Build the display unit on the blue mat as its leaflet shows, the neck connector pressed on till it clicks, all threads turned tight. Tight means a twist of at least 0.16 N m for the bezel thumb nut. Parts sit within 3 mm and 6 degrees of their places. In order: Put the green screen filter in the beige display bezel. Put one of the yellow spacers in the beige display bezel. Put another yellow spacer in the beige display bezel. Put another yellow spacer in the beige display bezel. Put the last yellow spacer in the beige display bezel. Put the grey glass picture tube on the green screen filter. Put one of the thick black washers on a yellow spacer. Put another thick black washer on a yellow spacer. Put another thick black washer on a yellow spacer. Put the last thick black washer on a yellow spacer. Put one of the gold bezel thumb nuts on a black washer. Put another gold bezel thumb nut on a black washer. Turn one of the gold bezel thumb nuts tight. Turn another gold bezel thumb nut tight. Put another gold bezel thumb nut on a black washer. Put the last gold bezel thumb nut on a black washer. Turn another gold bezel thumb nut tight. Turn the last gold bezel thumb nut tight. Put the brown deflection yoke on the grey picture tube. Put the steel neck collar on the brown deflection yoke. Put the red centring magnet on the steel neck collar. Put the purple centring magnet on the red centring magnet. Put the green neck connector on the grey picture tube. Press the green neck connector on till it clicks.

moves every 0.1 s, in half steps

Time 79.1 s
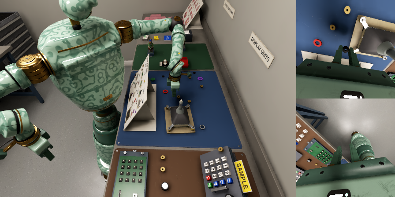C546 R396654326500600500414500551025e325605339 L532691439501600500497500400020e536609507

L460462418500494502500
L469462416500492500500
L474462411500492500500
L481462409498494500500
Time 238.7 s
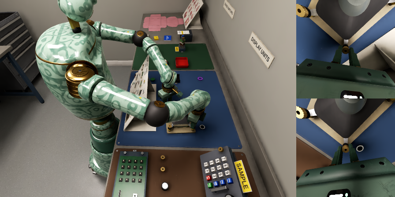C546 R553702387500600499556501583021e501620346 L521701429501600499416500446021e483617485

hold
R500498500500508500500 L499498502500508500496
R500498500500544500497 L499498502500550500500
R500498500500584500500 L499498502500594500500
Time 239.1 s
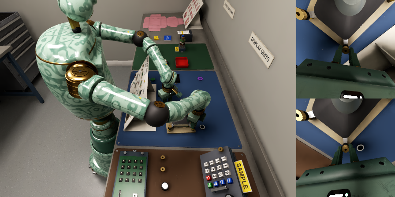C546 R553702387499600500561501579021e501620346 L521701429501600499412500452021e483618486

R497498500500602500500e498504499 L500498500500612500500e498514503
R497498500500606500500 L500498500500616500500
R497498500500606500500 L500498500500616500500
R497498500500606500500 L499498502500614500500
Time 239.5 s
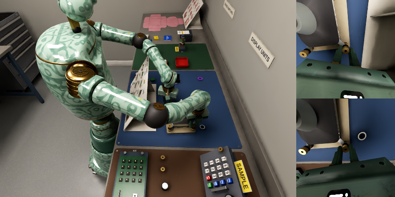C546 R553702387500600500600500505020e500622345 L521701429500600499410500544021e483622487

R499498502500608500500 L499498502498616499500e499510504
R497498500500600500500 L497498500498610499500
R497498500500582500500 L497498500501592498500
R497498500500560500508 L497498500500568500510
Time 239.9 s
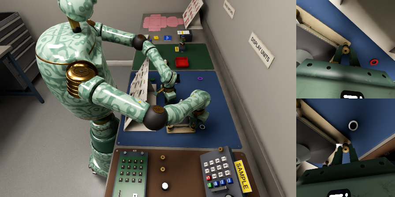C546 R553702387500600499577500436020e500624345 L521701429500600500469500595021e482625488

R497498500500532500500 L497498500500536500507
R499498502500510500500
R500500500
hold
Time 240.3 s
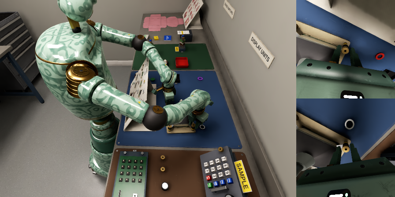C546 R553702387500600499567500426028e500625345 L521701430500600500485500599028e482626488

hold
hold
R497498500500456500500 L500500500500452500500
R498498499500410500500 L500500500500402500500e503486495
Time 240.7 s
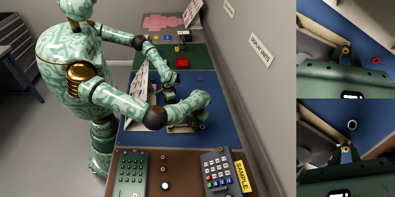C546 R553702387500600499582500443028e500624345 L521701429500600499460501592028e482625488

R500498500500396500500 L500498500500386500500
R500500500500396500500 L500498500500386500500
R499500502500394500500 L497500500500384500500e503482495
R499498502500394500500 L497500500500382500500
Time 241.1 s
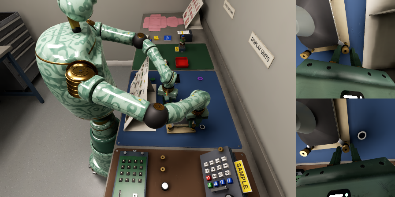C546 R553702387500600499598500520028e500622345 L521701429501600499404501528028e483622487

R500498500500394500500 L500498500500384500500
R498498499500396500500 L498498499500388500500
R500498500500416500500 L499498502500408500500e503482495
R499500502500442500490 L499498502500436500490
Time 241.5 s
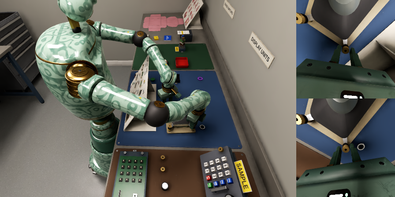C546 R553702387500600500563501578028e501620346 L521701430501600499411500454026e483618486

R499498502500470500500 L500498500500466500500
R498498499500490500500
hold
R500498500500508500500 L498498499500508500500
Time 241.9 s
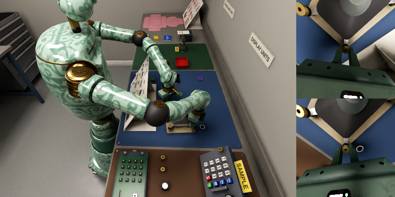C546 R553702387500600500556501583021e501620346 L521701429501600499416500446020e483617485

R500498500500546500496 L498498499500550500500
R499498502500586500500 L498498499500594500500
R497498500500602500500 L498498499500612500500e498516506
R497498500500604500500 L498500499500616500500
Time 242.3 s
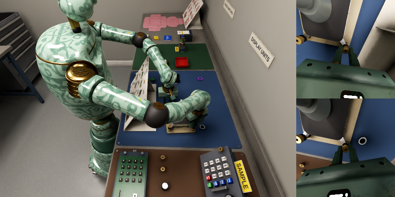C546 R553702387500600500590501543020e501621345 L521701430500600500400500501020e483620486

R497498500500606500500e498504499 L498500499500618500500
R497498500500606500500 L498498499500616500500
R497498500500606500500 L498498499499616502500e496512502
R497498500500604500500 L498500499499614502500
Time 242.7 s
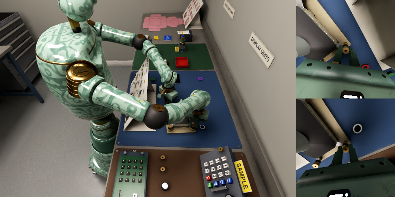C546 R553702387500600499590500456020e500623345 L521701429500600500446500584020e482624487

R497498500500584500500 L497500500498594499500
R497498500500560500510 L497498500498566499508
R497498500500532500508 L497498500500534500500
R500498500501510498500 L497500500500510500500
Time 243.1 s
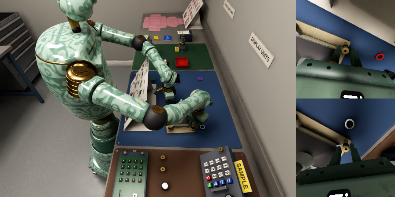C546 R553702387500600499567500426028e500624345 L521701429500600499484501599028e482626488

hold
hold
L500498500
R497498500
hold
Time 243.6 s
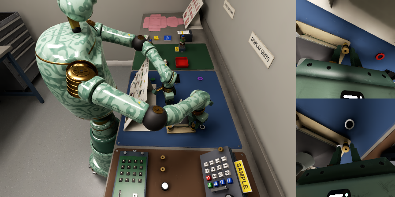C546 R553702387500600500567500426028e499625345 L521701429500600499484501599028e482626488

hold
hold
R500500500500456500500 L500500500500452500500
R500500500500410500500 L500500500500402500500e505484493
R500498500500394500500 L499498502500384500500
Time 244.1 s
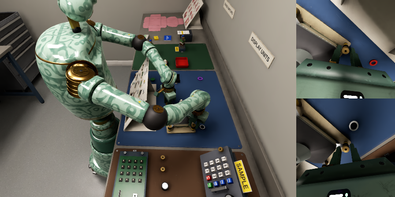C546 R553702387500600500582500443028e500624345 L521702429500600499460501592028e482624487

R497498500500394500500 L499498502500384500500
R497498500500394500500 L497500500500384500500
R500498500498394499500 L497500500500384500500e505482493
R500500500498394499500 L498498499500384500500
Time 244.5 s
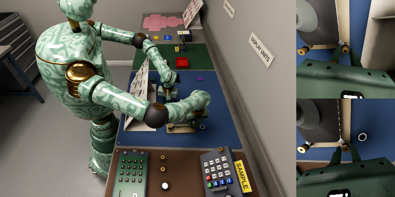C546 R553702387500600500598500520028e501621345 L521702430501600499404501527028e483621487

R500500500500398500500 L500498500500388500500
R499498502500416500500 L500498500500408500500
R499498502500440500490 L497500500499434502490e502486494
R498498499500468500500 L499498502499466502500
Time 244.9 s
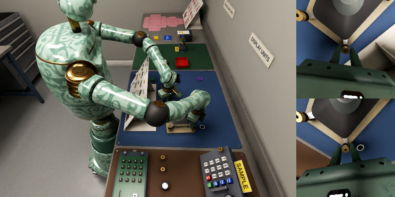C546 R553702387500600500563500578028e501620346 L521701429501600499411500454028e483618485

L500498500500490500500
hold
R500498500500508500500 L500498500500508500500
R500498500500546500497 L500498500500550500496
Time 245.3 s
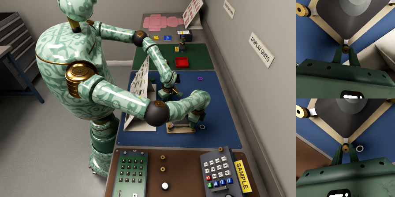C546 R553702387500600500557500582021e501619346 L521701429500600499415500448021e483618485

R500500500500586500500 L500498500500594500500
R497500500500602500500 L500498500500612500500
R497500500500604500500 L499500502500614500500e498514506
R497500500500606500500 L499500502500616500500
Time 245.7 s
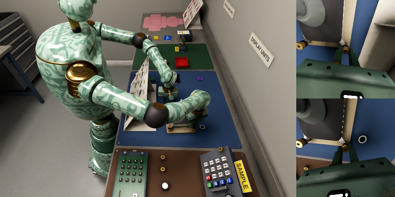C546 R553702387500600500597500524020e501622345 L521701429500600499403500523020e483621486

R497500500500606500500 L499500502500616500500
R497500500500606500500e497506500 L499498502500616500500
R497500500502602501500 L499498502500610500500
R497500500502584501500 L499498502498592499500
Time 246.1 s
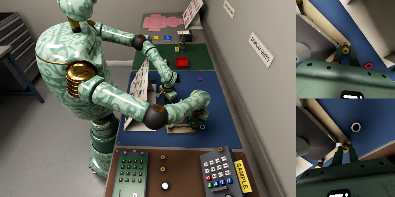C546 R553702387500600500585500448020e500624345 L521701429500600500455500589020e482625487

R497500500500560500508 L500498500498566499508
R497500500500532500500 L499498502500536500500
hold
L498500499
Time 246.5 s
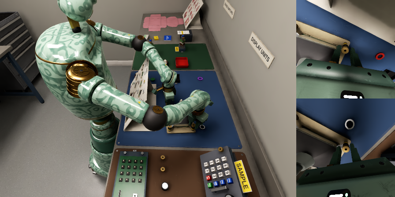C546 R553703387500600500567500426028e499625345 L521701430500600499485501599028e482626488

R500498500500500500500 Le502492497
hold
hold
hold
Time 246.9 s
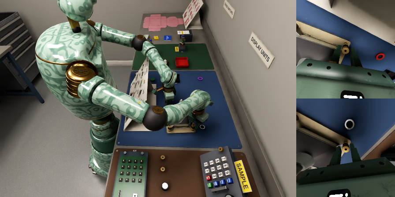C546 R553702387500600500567500426028e499625345 L521701429500600499484501599028e482625488

R498498499500456500500 L500500500500452500500
R498498499500410500500 L500500500500402500500
R500498500500396500500 L497498500500386500500
R499500502500394500500 L497498500500384500500e505482496
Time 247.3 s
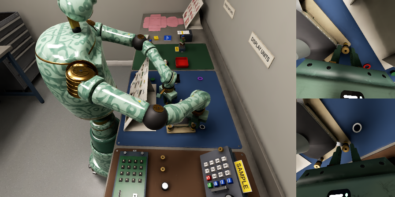C546 R553702387500600500592500461028e500623345 L521702429500600499441501581028e482624488

R499500502498394499500 L499498502500384500500
R500498500500394500500 L500498500500384500500
R500498500500394500500 L498498499500384500500e504482491
R500498500500398500500 L498500499502390501500
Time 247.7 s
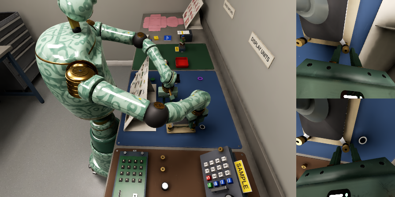C546 R553703387500600500588501548028e501621346 L521701429501600499400501495028e483620486

R499498502500418500500 L500500500500410500500
R498500499500442500490 L499500502500434500490
R500498500500468500500 L499498502500464500500
hold
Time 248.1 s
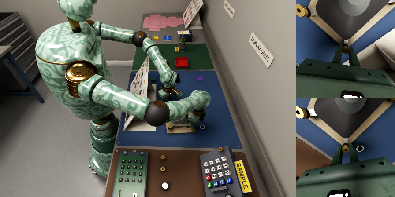C546 R553703387499600500557501582021e501620346 L521702429501600500415500447021e483618485

hold
R500498500501508498500 L500498500500510500500
R500498500500544500496 L500498500500550500496e499502502
R498498499500584500500 L500498500500592500500
